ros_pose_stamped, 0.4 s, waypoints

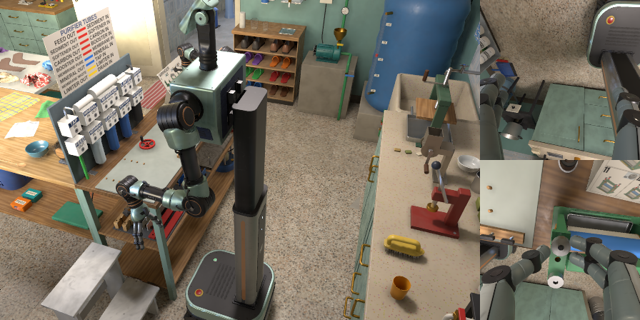R 482 -636 241, 0 0 -100, 27 -96 0, 23, tips 0 -21 145, 12 20 147, -12 19 147. L 224 311 77, -36 17 -92, -5 -99 -16, 126, tips 0 75 145, 12 -74 147, -12 -74 147. Base. Camera -485 1157 1293, 27 -74 -62, -94 -34 -1
right_pose: {position: {x: 0.4824, y: -0.6363, z: 0.2407}, orientation: {x: 0.991, y: 0.135, z: 0.001, w: 0.000}}
right_gripper: {position: 0.0229}
right_thumb: {thumb_x: 0.0000, thumb_y: -0.0206, thumb_z: 0.1455}
right_index: {index_x: 0.0115, index_y: 0.0199, index_z: 0.1465}
right_middle: {middle_x: -0.0115, middle_y: 0.0190, middle_z: 0.1466}
left_pose: {position: {x: 0.2235, y: 0.3113, z: 0.0768}, orientation: {x: -0.979, y: 0.011, z: 0.186, w: 0.083}}
left_gripper: {position: 0.1261}
left_thumb: {thumb_x: 0.0000, thumb_y: 0.0751, thumb_z: 0.1455}
left_index: {index_x: 0.0115, index_y: -0.0741, index_z: 0.1465}
left_middle: {middle_x: -0.0115, middle_y: -0.0741, middle_z: 0.1465}
base: {forward: 0.0000, left: 0.0000, turn_left: 0.000}

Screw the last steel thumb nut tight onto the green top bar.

right_pose: {position: {x: 0.4809, y: -0.6371, z: 0.2405}, orientation: {x: 0.824, y: 0.566, z: -0.001, w: 0.001}}
right_gripper: {position: 0.0234}
right_thumb: {thumb_x: 0.0000, thumb_y: -0.0201, thumb_z: 0.1454}
right_index: {index_x: 0.0115, index_y: 0.0202, index_z: 0.1465}
right_middle: {middle_x: -0.0115, middle_y: 0.0195, middle_z: 0.1468}
left_pose: {position: {x: 0.2236, y: 0.3120, z: 0.0766}, orientation: {x: -0.979, y: 0.011, z: 0.184, w: 0.083}}
base: {forward: -0.0001, left: -0.0004, turn_left: 0.000}
